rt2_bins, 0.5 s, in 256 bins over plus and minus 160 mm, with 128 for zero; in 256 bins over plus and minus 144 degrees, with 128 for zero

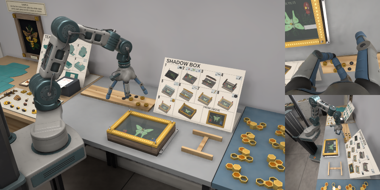R 529 48 127, 1 0 -100, 59 81 1, 2, tips 0 -10 156, 98 0 156, 0 11 156, -98 0 155. Base. Camera -345 -940 846, 62 62 -48, 69 -72 -4

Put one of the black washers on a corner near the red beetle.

0 106 97 109 128 128 127 255 128 128 128 128 128 128 128 128 128 128 128 128 128 128 128
